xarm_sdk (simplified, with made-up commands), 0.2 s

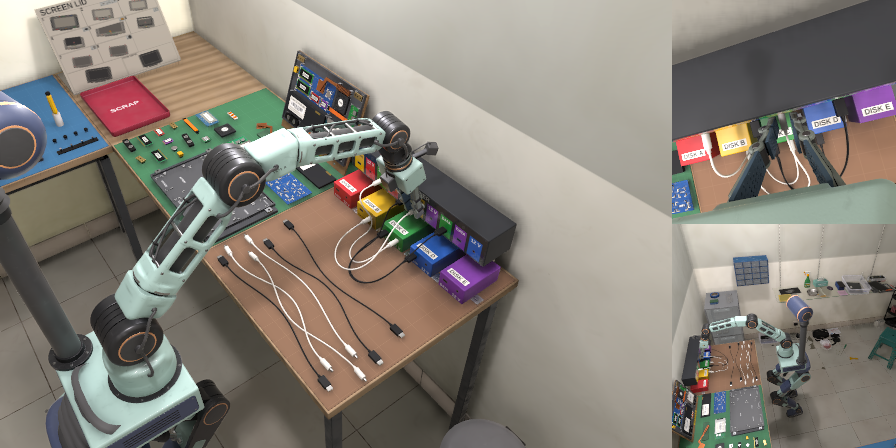R 741 -25 129, 34 1 -94, 0 -100 0, 22. Base. Camera -32 -771 1082, 42 59 -69, 80 -59 -1
arm.set_servo_cartesian([741.1, -24.8, 129.2, -179.7, -20.0, 0.1])
arm.set_gripper_position(138)
base.move(0.0, 0.0, 0.0)

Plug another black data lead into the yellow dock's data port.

arm.set_servo_cartesian([737.6, -24.1, 139.7, -179.7, -20.0, 1.1])
base.move(0.2, 0.0, 0.0)
